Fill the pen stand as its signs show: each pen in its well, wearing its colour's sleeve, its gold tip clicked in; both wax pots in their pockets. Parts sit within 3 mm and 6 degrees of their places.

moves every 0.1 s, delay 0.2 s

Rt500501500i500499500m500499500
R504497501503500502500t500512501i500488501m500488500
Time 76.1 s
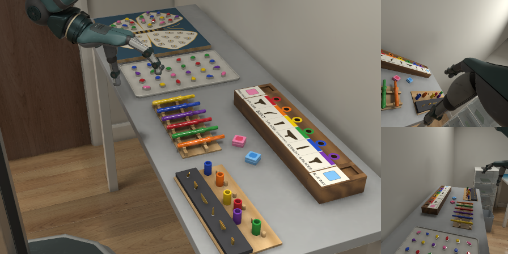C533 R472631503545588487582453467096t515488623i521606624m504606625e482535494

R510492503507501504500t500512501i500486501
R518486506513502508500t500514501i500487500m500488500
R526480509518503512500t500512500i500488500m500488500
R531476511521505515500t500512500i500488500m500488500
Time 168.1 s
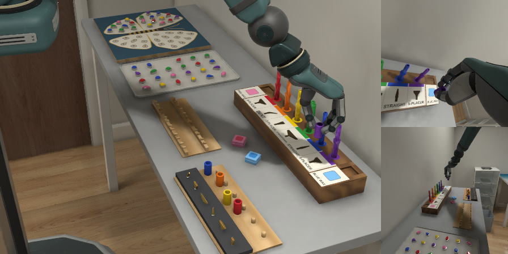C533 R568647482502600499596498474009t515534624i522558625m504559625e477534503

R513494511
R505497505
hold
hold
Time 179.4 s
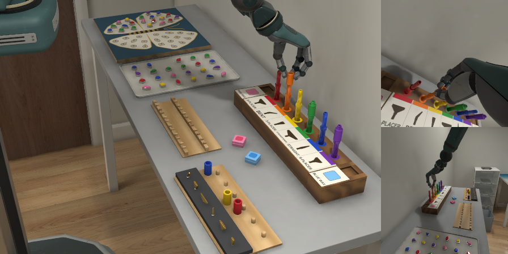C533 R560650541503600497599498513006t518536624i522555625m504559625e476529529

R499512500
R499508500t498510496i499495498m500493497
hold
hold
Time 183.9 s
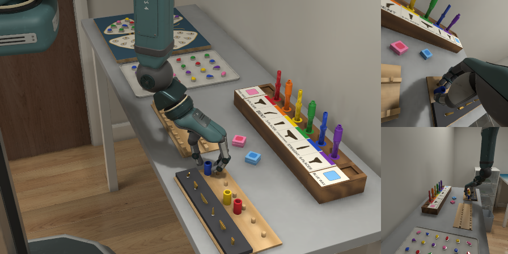C533 R510678487500600500594500465023t516528624i521566625m504566626e476537496

Rt499504500i500496500m500495499
Rm500495499
Rt500504500i500496500m500495500
Rt500503500i500496500m500496500
Rt500503500i500496500m500496500
Rt500499500i500495500m500495500
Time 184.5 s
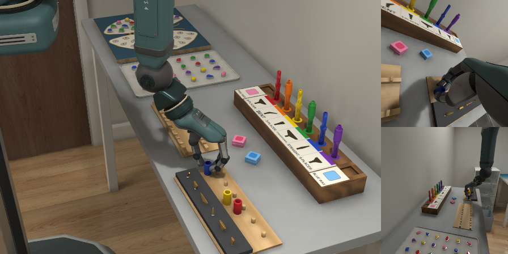C533 R510678487500600500594500465015t515532624i521562625m504561625e476537496

Rt500501500i500499500m500500499
Rt501507498i500498499m500500499
Rt501512497i500496498m500499499
Rt501512496i500494497m500497499
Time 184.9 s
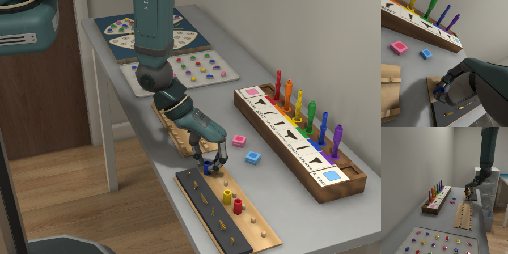C533 R510678487500600500594500465012t515531625i521559626m504558625e476537496

R500494500i499493498m500496499
R500482500t500506499i499495499
R508472502500499500500t500505499
R522467505500497499500
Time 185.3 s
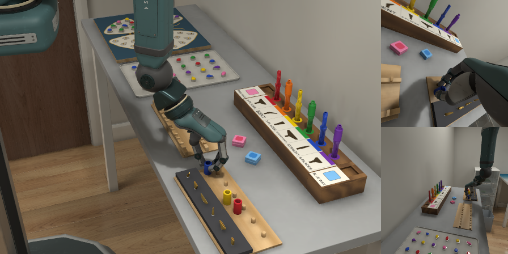C533 R510677487500600500594500465009t516535623i521559625m504559625e476537496

R536469509500495499500t500507498m501498499
R546475511500494500500
R550478511500494500500
R551479512500494499500
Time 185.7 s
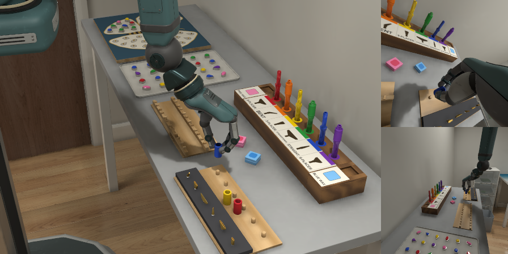C533 R518665489501600500595499469010t515534624i521558625m504558625e471526500

R550479512500495499500
R550480512500495499500
R550480512500495499500
R550480512500496499500
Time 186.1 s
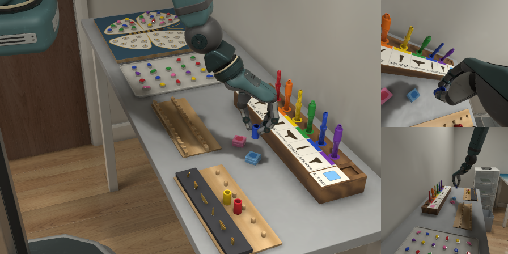C533 R538656494501600500597499476010t515534624i521559625m505559625e472525506

R550479512500496499500
R550479512500496498500
R544482511500497498500
R534486508500498499500
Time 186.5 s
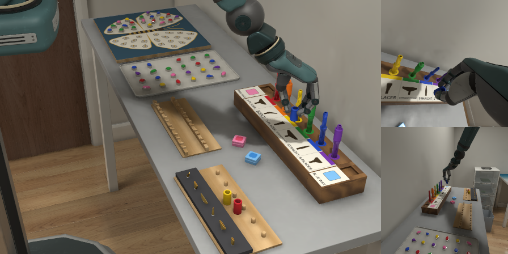C533 R559648499501600500598498483010t515534624i521559625m505559625e474527510

R521491505
R509496503
R502499501500500499500
hold
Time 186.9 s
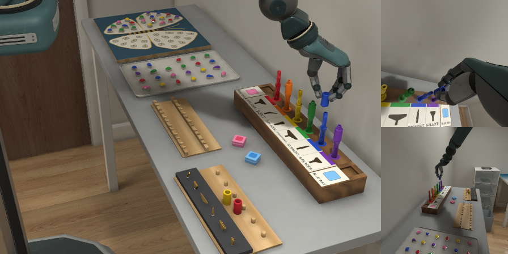C533 R574642502502600500599498486010t515534624i521559625m505559625e477532512

hold
R500505500
R501511500500499500500
R501513500
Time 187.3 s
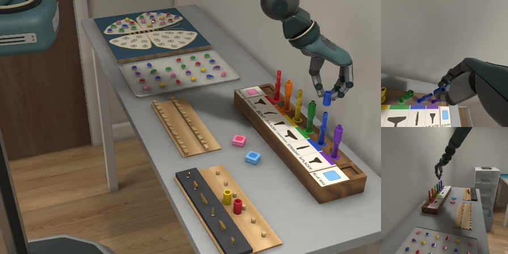C533 R574642503503600500599497486010t515534624i521559625m505559625e478532512

R501511500
R500508500500500500500
R500507500
hold
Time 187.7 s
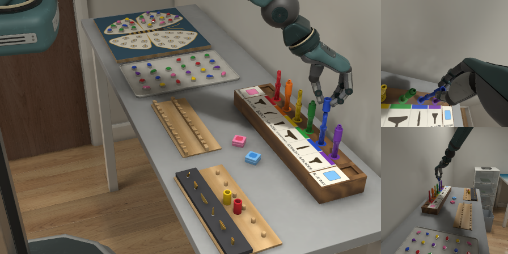C533 R575646503503600499599497487010t515534624i521559625m505559625e479535512

R500502500
hold
hold
R500506500
R500511500
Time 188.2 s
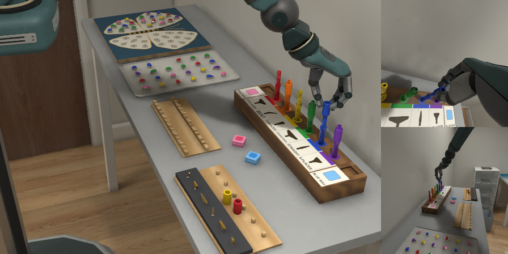C533 R575648503503600499599497487010t515534624i521559625m505559625e480537512

R500514500
R500514500
R499514500
R500511499
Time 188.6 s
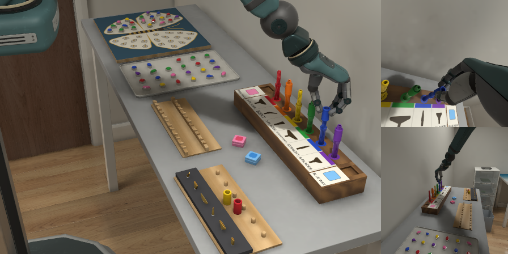C533 R575652503503600499599497487010t515534624i521559625m505559625e481539512

R500507499
R500503500
hold
hold
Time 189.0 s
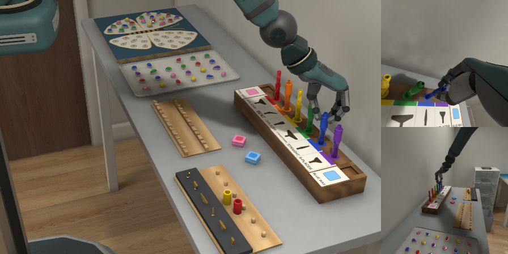C533 R575656502503600499599497487010t515534624i521559625m505559625e482542512

Rt501505499i500497499
Rt500502500i500499500m500499500
Rt500499500i500501500m500501500
Rt500497500i500503500m500504500
Rt500495500i500505500m500505500
Rt500494500i500507500m500506500
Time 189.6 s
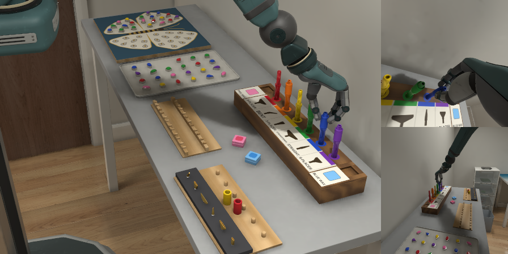C533 R575656503503600499599497487012t515533625i521559626m504559625e482542512

R500499500t500497500i500504500m500504500
hold
R500498500
R500488500
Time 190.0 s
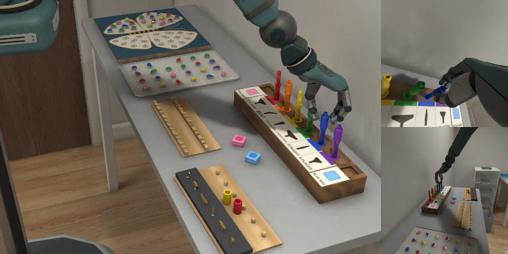C533 R575656503503600499599497487024t515527625i521566626m504566625e482542512

R498476502
R488470512500498500500
R475472523500497500500
R466483533500495500500
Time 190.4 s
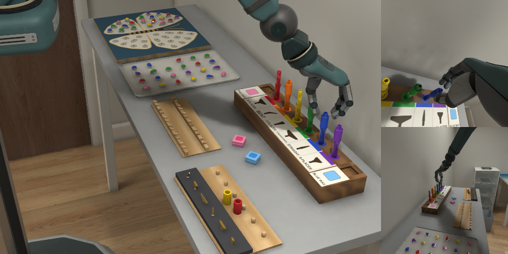C533 R574652503503600499599497487024t515528625i521566626m504566625e481539512

R461494539500494501500
R459503540500493501500
R459505541500493501500
R458507542500493501500
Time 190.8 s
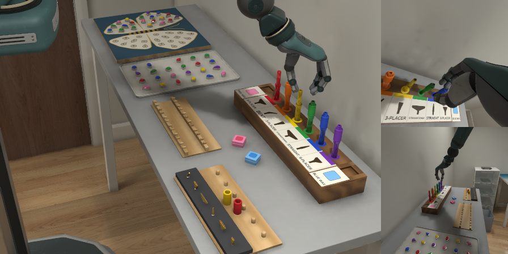C533 R561644515503600499600497493024t515528625i521566626m504566625e474525517

R458508542500492501500
R458509541500492501500
R459510541500491501500
R459510542500491501500
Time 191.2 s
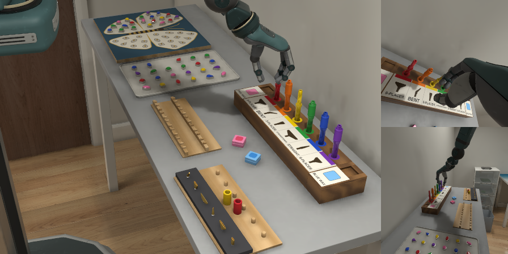C533 R542647533503600499600497506024t515528625i521566626m504566625e468518527

R460510542500490501500
R459510542500490501500
R458510542500489501500
R458510542500489501500
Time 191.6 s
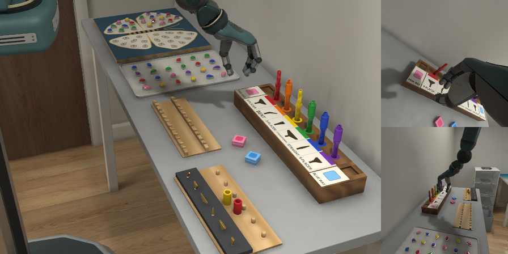C533 R527651547502600500598498517024t515528625i521566626m504566625e467516533

R459510542500488501500
R459510542500487500500
R458510542501487500500
R458510542501486501500
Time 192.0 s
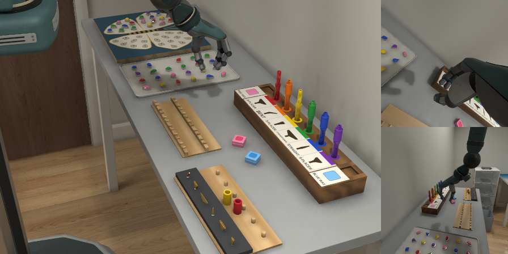C533 R510655563501600500594499533024t515528625i521566626m504566625e464517544

R458510542500486501500
R457510542500485501500
R458509542500485500500
R457509542500484500500
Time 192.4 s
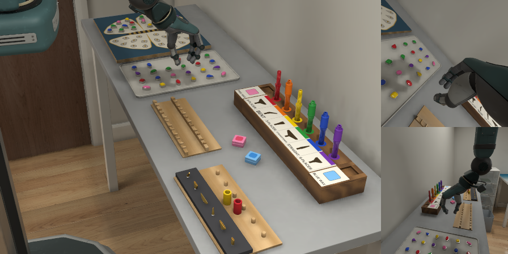C533 R492659579501600500586499551024t515528625i521566626m504566625e460519556

R457510542500484501500
R457510542500484501500
R457510542501484501500
R457509542501484500500
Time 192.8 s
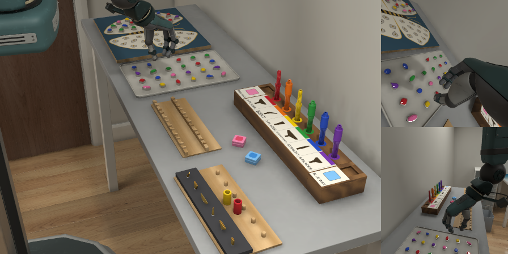C533 R475663596501600500572499569024t515528625i521566626m504566625e453522570

R457509542500485501500
R457509542500485501500
R458509541500486501500
R465508533501488500500
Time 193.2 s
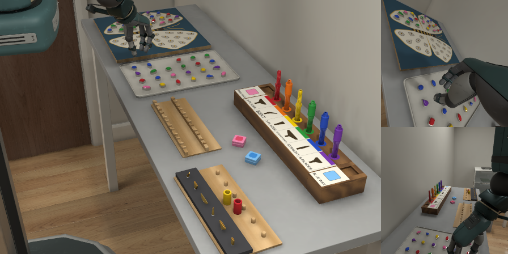C533 R458667612501600500555500584024t515528625i521566626m504566625e443526582

R473505524501491500500
R485503513
hold
hold
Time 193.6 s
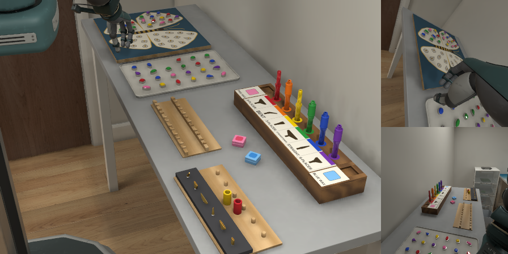C533 R443670626501600500539500592024t515528625i521566626m504566625e432530591

hold
hold
B500500493
B500500482
B499500468
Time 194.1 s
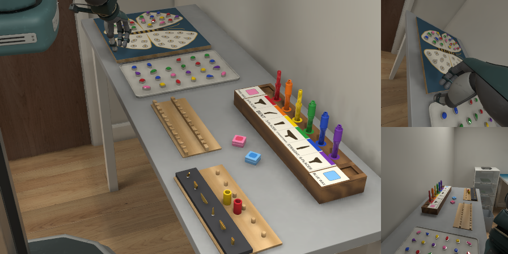C533 R442670627500600500539500592024t515528625i521566626m504566625e432530591

B499500456
B499500444
B499500435
R501500499 B498500428
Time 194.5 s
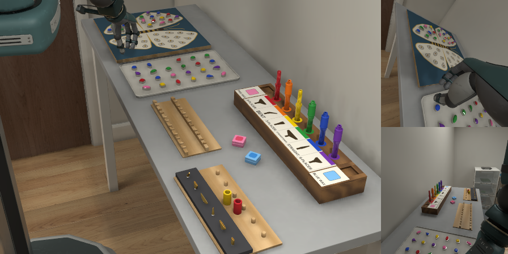C533 R451670622500600500546500589024t515528625i521566626m504566625e437530587

B498500423
B499500421
B499500420
B499500422
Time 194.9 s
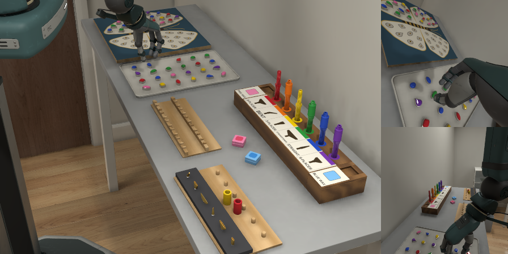C533 R469670607500600500563500578024t515528625i521566626m504566625e449530576

B498500427
B498500433
B499500442
B499500452
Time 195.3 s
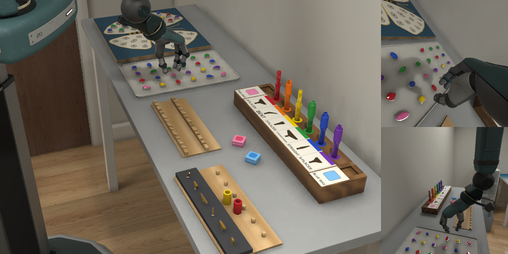C533 R488670584500600500580500560024t515528625i521566626m504566625e461530558

B499500464
B499500477
R499499501 B500500490
R500500501 B502500493
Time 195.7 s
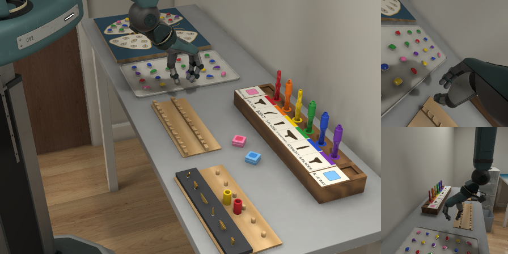C533 R495670572500600500587500550024t515528625i521566626m504566625e465530550

B506500485
B510500471
R501500498 B514500459
B517499448
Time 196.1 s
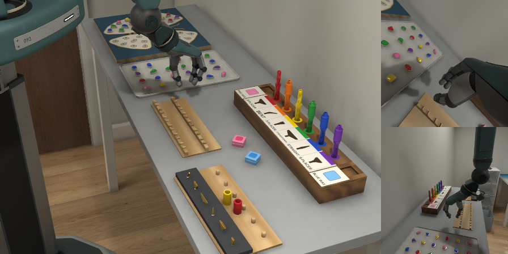C533 R497670568500600500588500547024t515528625i521566626m504566625e466530547

B520499439
R501500499 B522499431
B524498426
B526498420
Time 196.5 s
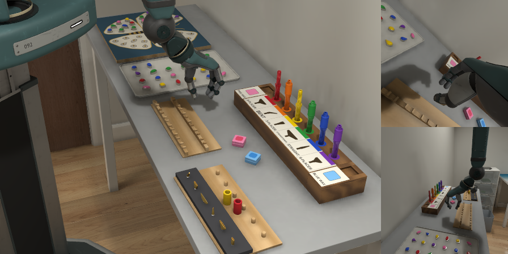C533 R509670548500600500594500534024t515528625i521566626m504566625e475530532

B527498420
B527498420
B526498420
B525498424
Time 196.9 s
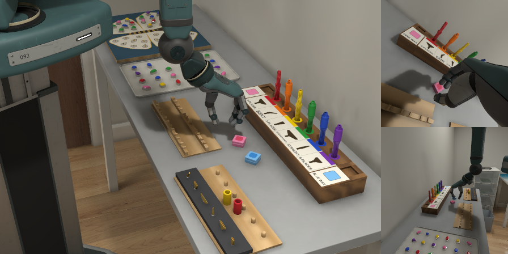C533 R522670510500600500600500509024t515528625i521566626m504566625e486530499

B523498429
B521498437
B518499445
B515499456
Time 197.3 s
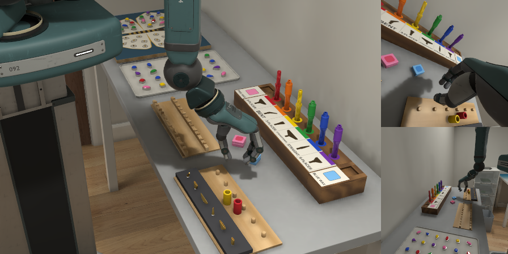C533 R526670480500600500599500490024t515528625i521566626m504566625e488530480

B511499466
R499499501 B507499478
B503499490
R500500502
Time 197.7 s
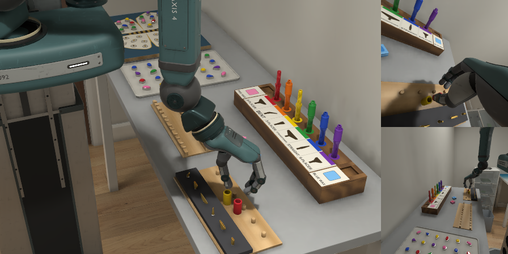C533 R525670458500600500597500476024t515528625i521566626m504566625e488530463

hold
hold
hold
R500508499 B500500500
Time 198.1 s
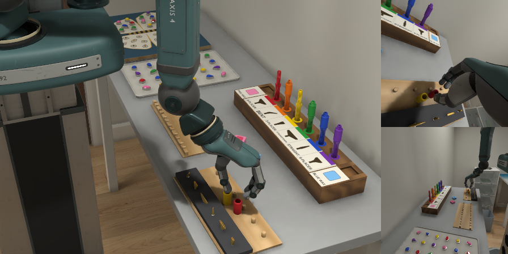C533 R524670456500600500597500475024t515528625i521566626m504566625e488530461

R500516499
R500519499
R500516500
R499510500
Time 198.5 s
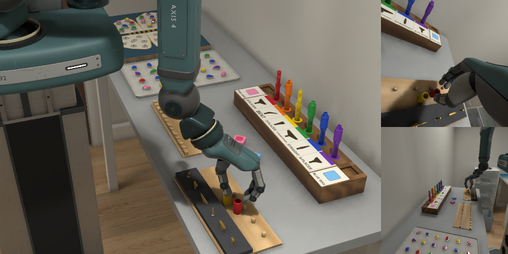C533 R524675455500600500597500475024t515528625i521566626m504566625e490535460

hold
hold
hold
Rt500507500i500494500m500495500
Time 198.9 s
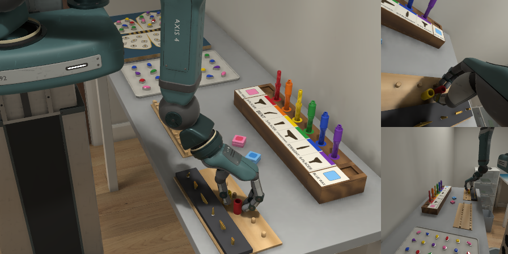C533 R524678455500600500597500475024t515528625i521566626m504566625e491538460

hold
Rt500506500i500494500m500495500
Rt500505500i500494500m500495500
Rt500500499i500499500m500495500
Rt500502499i500497499m500499499
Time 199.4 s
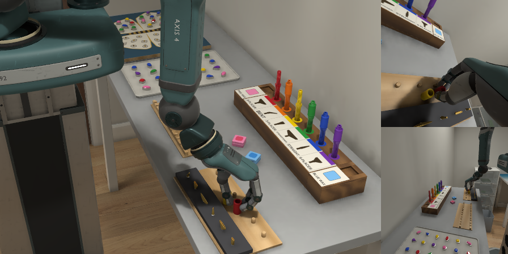C533 R524678455500600500597500475013t515533625i521560626m504561625e491537460

Rt501507498i500495498m500499499
Rt501512497i499493498m500499499
R500494500t501511497m500498499
R500483501i499493498
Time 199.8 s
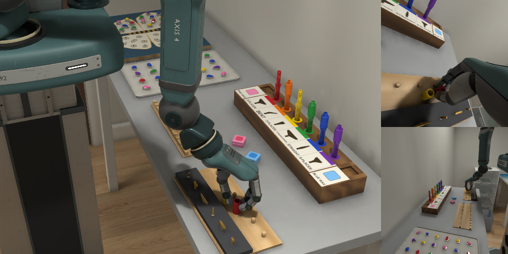C533 R524678455500600500597500475010t515534624i521559626m504560625e491537460

R508472503500499500500m500497499
R520467507500497500500i500492497
R533469511500495500500
R541475515500494500500t501510497
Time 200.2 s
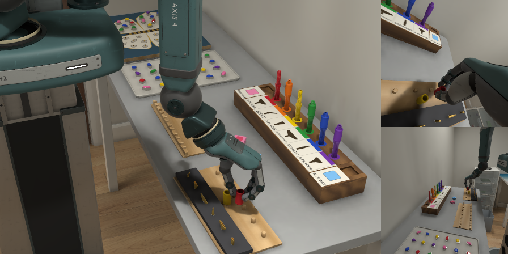C533 R526670456500600500597500476010t515535624i521559626m504560625e488532461

R546478517500494500500
R547479517500495499500
R547479517500495499500t501511497
R547479517500495499500
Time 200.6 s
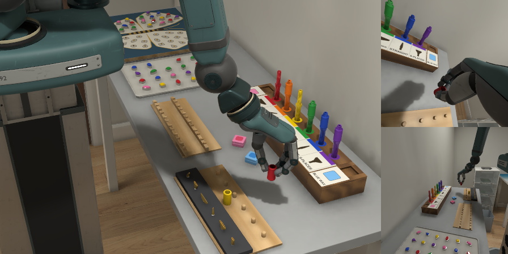C533 R544660462500600500599500484009t515535624i522558626m504559625e485524467

R547479517500495499500m500496498
R547479517500496499500i499492497
R546479517500496499500t502512496
R545480517500497499500
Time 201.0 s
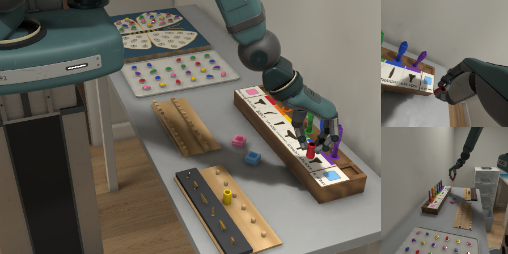C533 R563651469501600500600499491009t515535624i522558626m504559625e486524472

R540482515500497499500
R532486512500498499500
R520491507
R508496503500499499500
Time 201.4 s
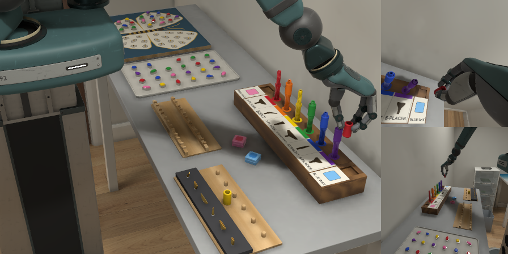C533 R581643476502600500600498495009t515535624i521558625m504559625e488528476

R501499501
R500499501500500499500
R500500500
hold
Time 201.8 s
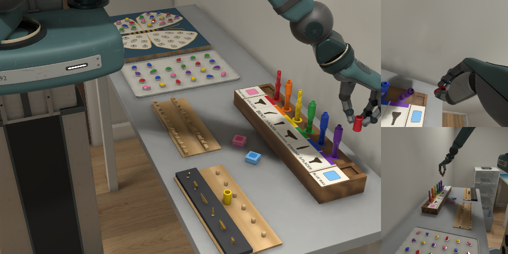C533 R584642477503600500600497496009t515535624i521558625m504559625e490529477

B497500500
B490500500
R499499501 B478500500
B466500499
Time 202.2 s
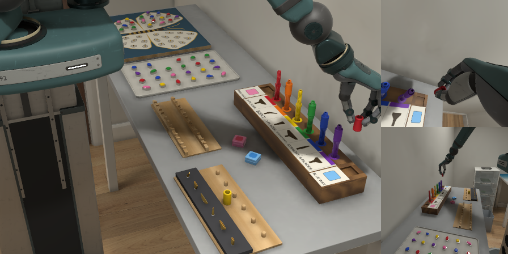C533 R584642478503600500600497496009t515535624i521558625m504559625e489529477

B456500498
Rt500511496i499492497 B447500498
B440500498
B435500499
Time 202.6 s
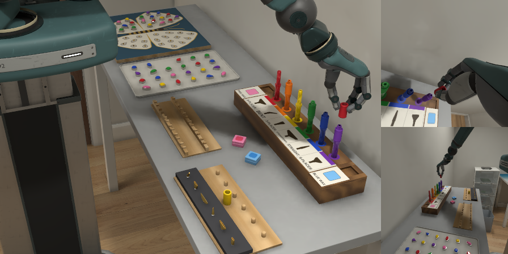C533 R579642492503600500600497496009t515535624i521558625m504559625e485529489

B432500499
B430500500
B431500500
B435500500
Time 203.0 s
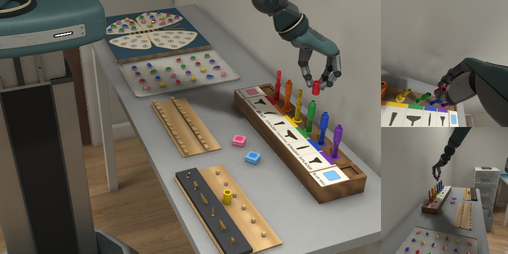C533 R569642517503600500600497496009t515535624i521558625m504559625e475529514

B441500500
B448500500
B457500500
B467500500
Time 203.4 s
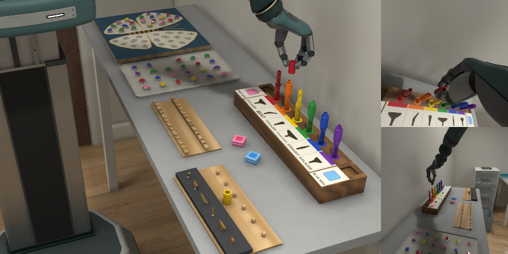C533 R558641544503600500600497496009t515535624i521558625m504559625e464529544

B478500500
hold
hold
hold
